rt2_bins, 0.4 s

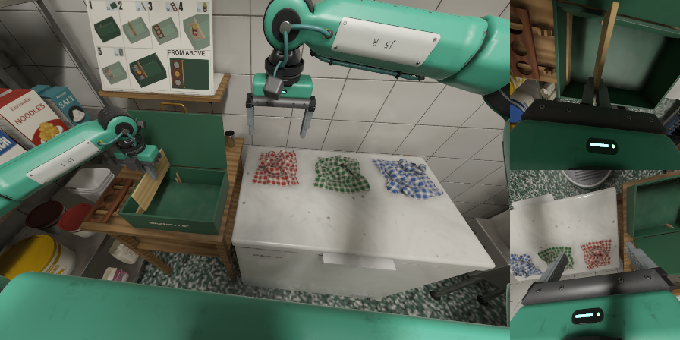R 501 -7 405, 0 0 -100, 0 100 0, 110. L 505 398 185, -1 0 -100, 0 -100 0, 5. Base. Head 6 49. Camera 133 10 682, 65 6 -75, 10 -100 0

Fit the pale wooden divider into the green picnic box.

0 128 128 128 128 128 128 0 128 122 123 128 128 128 244 128 128 128 128 128
